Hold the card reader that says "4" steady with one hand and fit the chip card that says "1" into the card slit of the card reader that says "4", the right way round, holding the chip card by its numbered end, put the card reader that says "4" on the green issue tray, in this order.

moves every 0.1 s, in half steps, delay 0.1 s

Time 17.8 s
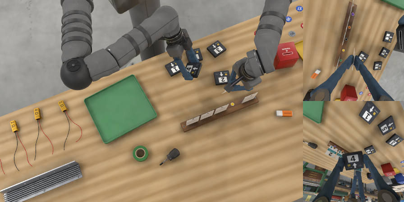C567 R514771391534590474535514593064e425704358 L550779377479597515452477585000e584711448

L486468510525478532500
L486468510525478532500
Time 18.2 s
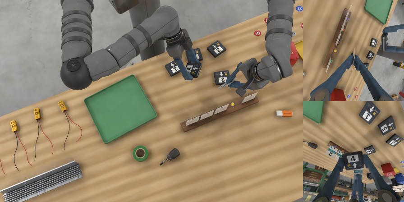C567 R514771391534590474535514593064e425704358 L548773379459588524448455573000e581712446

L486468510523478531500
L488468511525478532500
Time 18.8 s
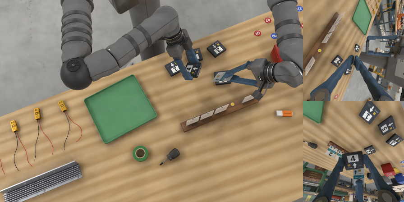C567 R514771391534590474535514593064e425704358 L545765381431566530453428550000e579715444

L484470509524480529500
L480478510521482526500
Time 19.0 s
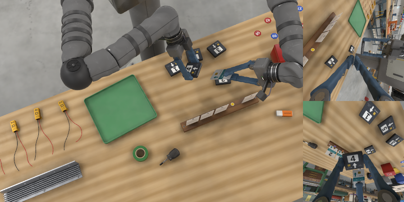C567 R514771391534590474535514593064e425704358 L543762382424557530456420541000e579717444

L475486512517484523500
L471494511513488517500
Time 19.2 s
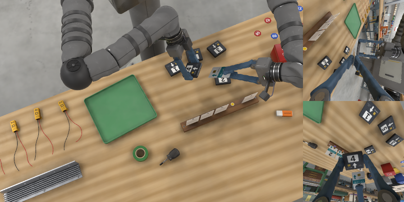C567 R514771391534590474535514593064e425704358 L542760383418549529461414533000e580719445

L471500511509492511500
L478502507
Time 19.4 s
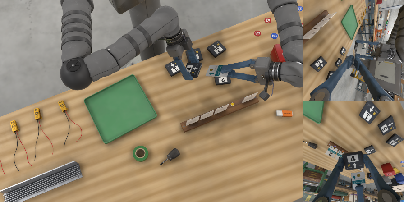C567 R514771391534590474535514593064e425704358 L539759384413542528465410527000e582724448

L485504506
hold
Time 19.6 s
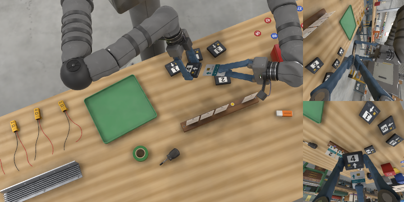C567 R514771391534590474535514593064e425704358 L537760385413540527466409526000e583725449

hold
hold
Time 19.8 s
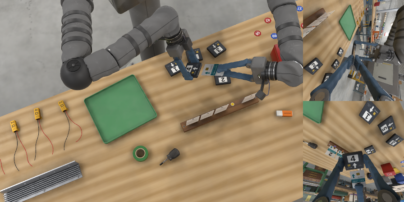C567 R514771391534590474535514593064e425704358 L536760385413540527466409526000e583725450

hold
L498502499
L494502500499500502500
L489500501
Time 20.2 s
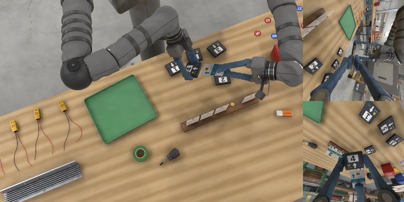C567 R514771391534590474535514593064e425704358 L536760385412540527466409526000e583725450

L489500501497498501500
L491500501
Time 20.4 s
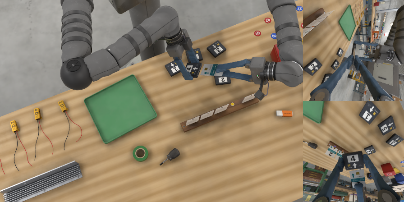C567 R514771391534590474535514593064e425704358 L535760385412540527467409526000e583726450

L493502502
L493502502
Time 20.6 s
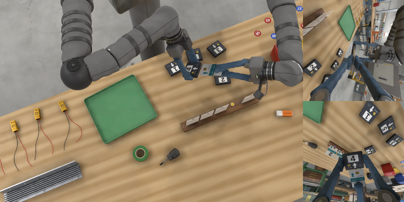C567 R514771391534590474535514593064e425704358 L535760385412540526467409526000e584726451

L493502502
L493502502
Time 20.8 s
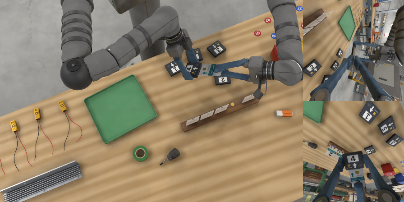C567 R514771391534590474535514593064e425704358 L534760385412540526467409526000e584727451

L492504504
L490506503
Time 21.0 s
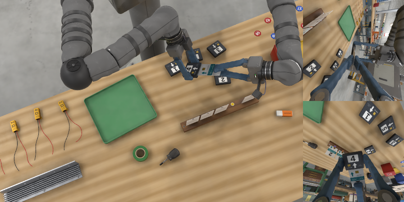C567 R514771391534590474535514593064e425704358 L533760385412540526467409527000e585727451

L488506504
L488506504
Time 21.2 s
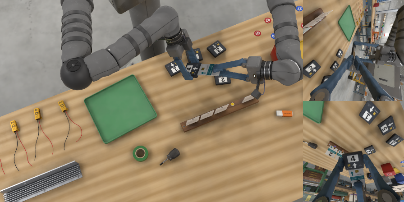C567 R514771391534590474535514593064e425704358 L533761386412540526467409526000e585728452

L488506504
L489506502
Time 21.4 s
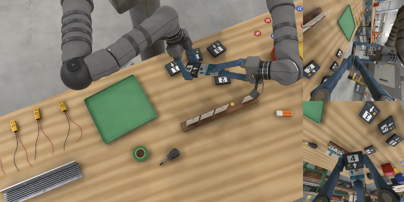C567 R514771391534590474535514593064e425704358 L531762386412540526467409526000e585729452

L489504502
L489506502
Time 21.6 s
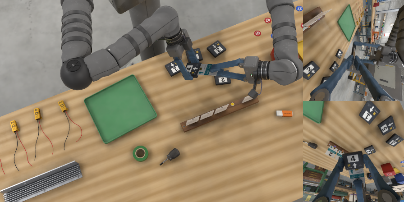C567 R514771391534590474535514593064e425704358 L530762386412540526467409527000e585729453

L488506504
L488506504
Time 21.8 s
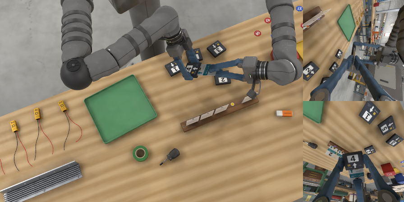C567 R514771391534590474535514593064e425704358 L530762386412540526467409526000e585730453

L488506504
L486506504
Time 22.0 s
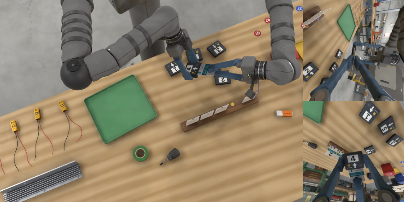C567 R514771391534590474535514593064e425704358 L529763387412540526467409527000e585730453

L486506504e497516503
R502498501 L486506504
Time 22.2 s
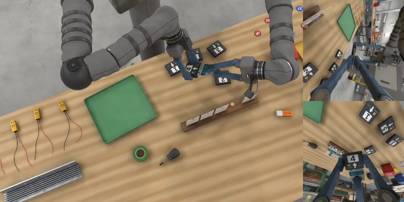C567 R514771391534590474535514593064e425704358 L527763387412540526467409526000e585732454

L486506504
L484506505
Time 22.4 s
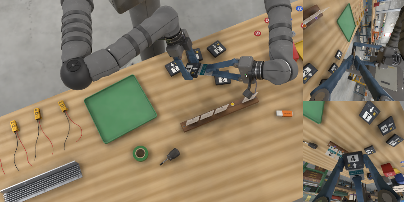C567 R513771391533591474535514593064e425704358 L527764387412540526467409527000e585732454

L484506505
L484508505
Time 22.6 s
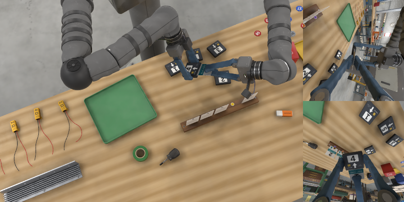C567 R513771391533591474535514593064e425704358 L526764388412540526467409526000e585733454

L485508506
L486506504
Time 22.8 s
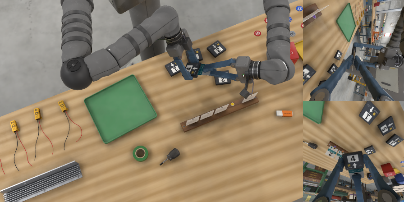C567 R513771391533591474535514593064e425704358 L524765388412540526467409526000e585734455

L486506504
L486506504
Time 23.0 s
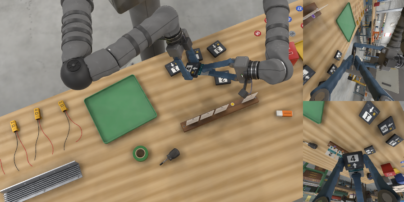C567 R513771391533591474535514593064e425704358 L523765388412540526467409526000e585735455

L488506504
hold
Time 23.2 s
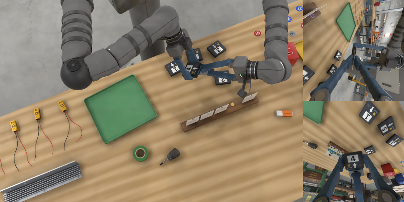C567 R513771391533591474535514593064e425704358 L522765389412540526467409526000e585735455

hold
L496502501
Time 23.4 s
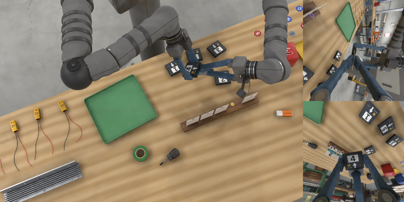C567 R513771391533591474535514593064e425704358 L522766389412540526467409526000e585736455

L498500499
L501500498
L503498499
L503498499
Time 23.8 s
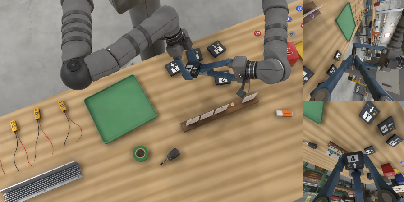C567 R513771391533591474535514593064e425704358 L522766389412540526467409526000e585735455

hold
hold
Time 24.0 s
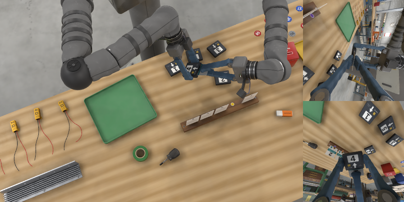C567 R514771391534590474535514593064e425704358 L522765389412540526467409526000e585735455

L502500501500500500529
hold
hold
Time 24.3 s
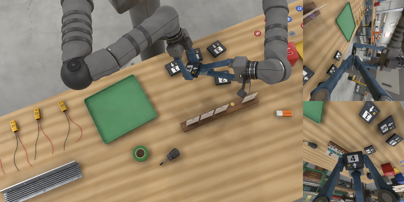C567 R514771391534590474535514593064e426704358 L522765389412540526467409526000e585735455

L500500500
hold
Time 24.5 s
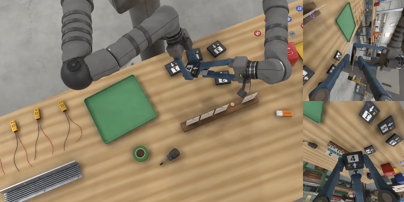C567 R514771391534590474535514593064e425704358 L523765389412540526467409526035e585735455

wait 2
L507498498
R498500499 L516492495
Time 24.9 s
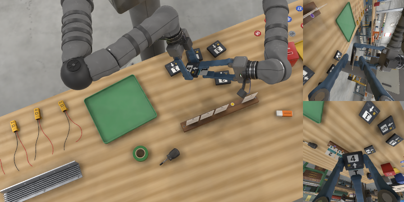C567 R514771391534590474535514593064e425704358 L523765389412540526467409526035e585735455

R491502497502502501500 L535482491
R479506495504504501500 L553474487
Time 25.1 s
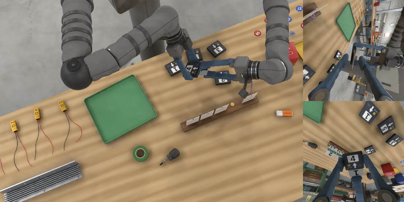C567 R514771391534590474535514593064e425704358 L524765388412540526467409526035e585734455

R456514491507508504500 L570462488
R435522486508514507500 L579454491
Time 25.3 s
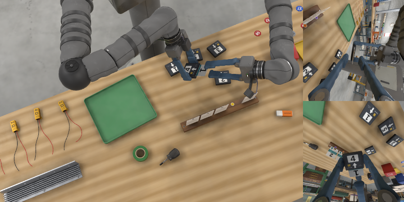C567 R512771390533591474536513592064e424704358 L529762387412540526467409526035e586732454

R415528481512518508500 L582446494
R404532478514520509500 L582446496
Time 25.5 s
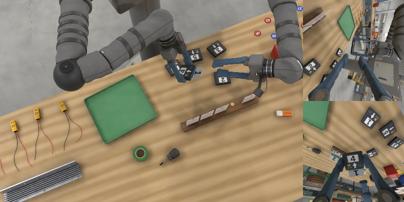C567 R506773389530592475540511591064e419705357 L536758386412540526467409526035e586728453

R396534477513520511500 L572450499
R394534476513522511500 L559458499
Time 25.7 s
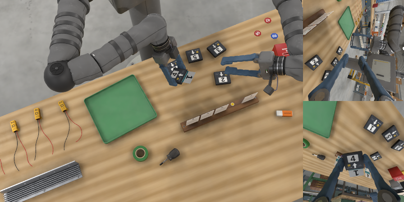C567 R497776387527594478545508589064e412706358 L543754386412540525467409526035e586723452

R394534476513522511500 L542470500
R394534476515522512500 L528480499
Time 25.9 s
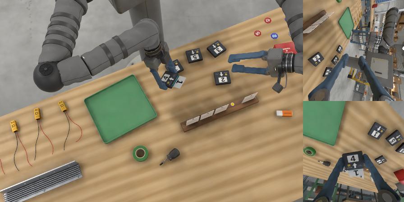C567 R488779385522595480550507586064e403708359 L548750386412540525467409526035e586719451

R393534478515522512500 L515488501
R393534478513522511500
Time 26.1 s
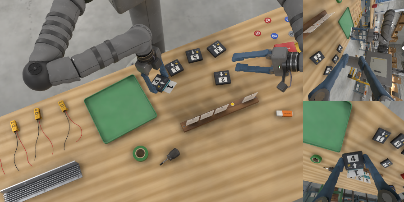C567 R479782383518597483556504583064e393709361 L550748386412540525467409527035e585717449

R393536478513522511500
R394538476513522511500
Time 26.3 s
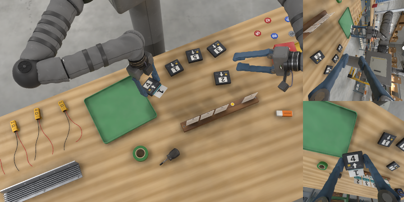C567 R468786380513598486562502578064e379711366 L551748386412540526467409527035e584716449

R394546476514522513500
R396554477513522513500
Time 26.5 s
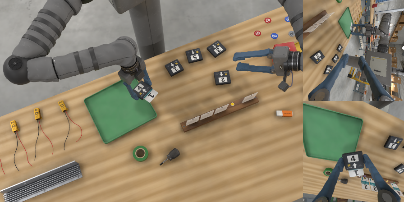C567 R461788379510599489566501575064e375711368 L551748386412540526467409527035e584716449

R398566478513520511500
R402574479513520511500
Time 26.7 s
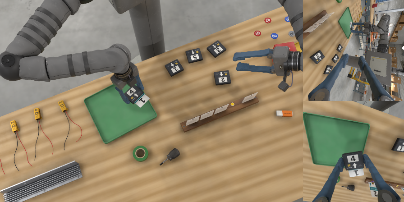C567 R452793377506600493570501571064e368712372 L551748386412540526467409526035e584716449

R415570481510516508500
R431560485508514507500
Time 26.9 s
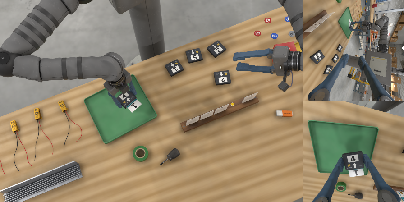C567 R442801375503600497575500566064e359715378 L551748386412540526467409526035e584716449

R451544489504510506500
R468528493503506503500
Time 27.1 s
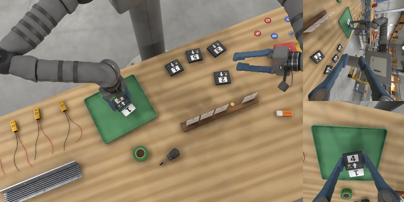C567 R438805374501600499577500564064e358715380 L551748386412540526467409526035e584716449

R482516496501504503500
hold
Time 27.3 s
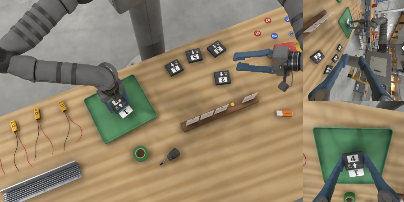C567 R435807373500600500578500563064e356715381 L551748386412540526467409526035e584716449

hold
hold
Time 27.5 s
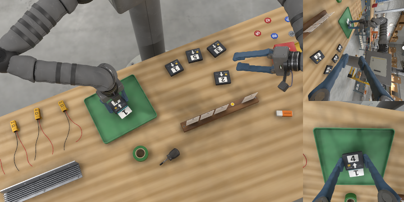C567 R435808373500600500578500562064e356716381 L551748386412540526467409526035e584716449

hold
R500504500
R500508500
R500512500
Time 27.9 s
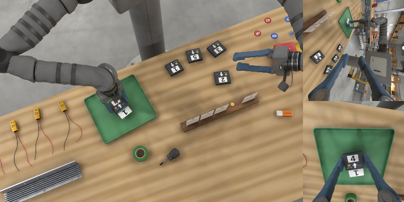C567 R435808373500600500578500562064e356716381 L551748386412540526467409526035e584716449

R500512500
R500512500
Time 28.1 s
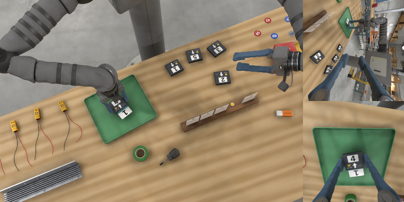C567 R435809373500600500578500562064e356716381 L551748386412540526467409526035e584716449

R500512500
R500510500
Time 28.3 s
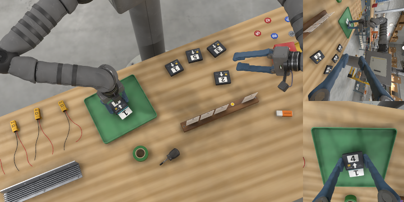C567 R435810373500600500578500562064e357716381 L551748386412540526467409526035e584716449

R500508500
R500506500
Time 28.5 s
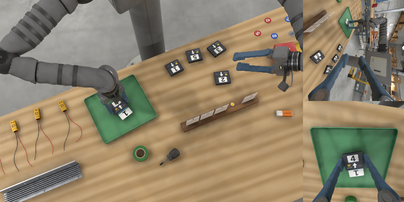C567 R435811373500600500578500562064e357717381 L551748386412540526467409526035e584716449

R500506500
R500506500
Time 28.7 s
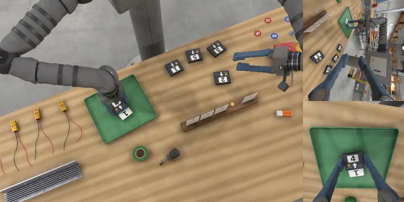C567 R435812373500600500578500562064e357717381 L551748386412540526467409526035e584716449

R500500500
hold
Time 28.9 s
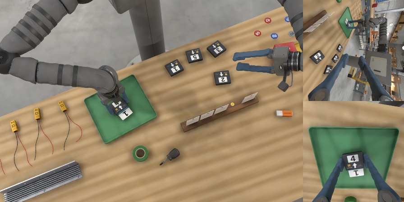C567 R435812373500600500578500562064e357717381 L551748386412540526467409526035e584716449

hold
hold
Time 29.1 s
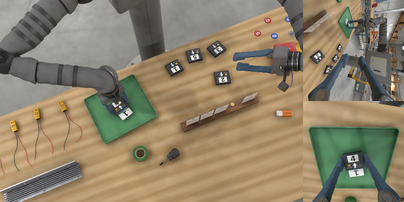C567 R435812373500600500578500562064e357717381 L551748386412540526467409526035e584716449

hold
hold
R499500502500500500528
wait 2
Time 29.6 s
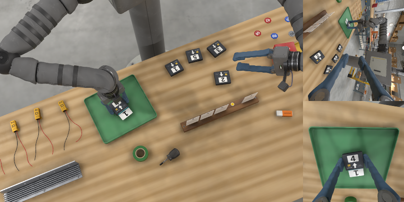C567 R435812373500600500578500562064e357717381 L551748386412540526467409526035e584716449

R500500500
hold
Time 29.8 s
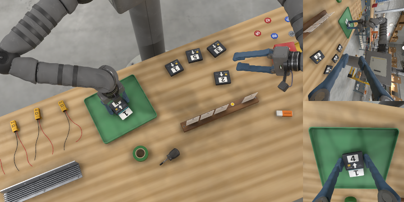C567 R435812373500600500578500562080e357717381 L551748386412540526467409526035e584716449

hold
R500496500
R500488500
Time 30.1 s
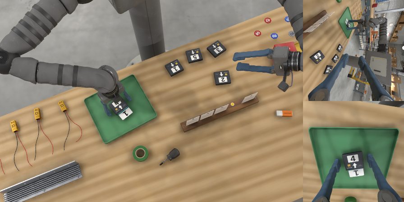C567 R435812373500600500578500562092e357717381 L551748386412540526467409526035e584716449

R500472500
R500450500
